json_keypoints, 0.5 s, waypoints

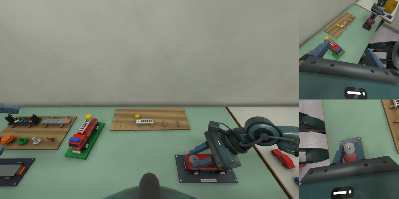R 307 -158 83, 1 62 -79, 100 0 2, 31. L 290 335 278, 38 -73 -57, -90 -42 -6, 110. Base. Head 0 40. Camera 114 0 510, 77 0 -64, 0 -100 0
{"right": {"points": [305.1, -231.9, 176.8, 281.0, -157.7, 82.1, 332.3, -157.6, 83.0]}, "left": {"points": [243.9, 422.7, 346.1, 230.9, 307.4, 274.3, 348.3, 362.5, 282.1]}, "base": [0.0, 0.0, 0.000], "head": [-0.002, 0.697]}

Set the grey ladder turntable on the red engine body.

{"right": {"points": [305.0, -232.2, 176.5, 274.4, -158.2, 81.5, 338.7, -158.1, 82.7]}, "left": {"points": [244.0, 422.7, 346.0, 231.0, 307.3, 274.2, 348.4, 362.5, 282.0]}, "base": [0.1, 0.0, 0.000], "head": [0.001, 0.697]}
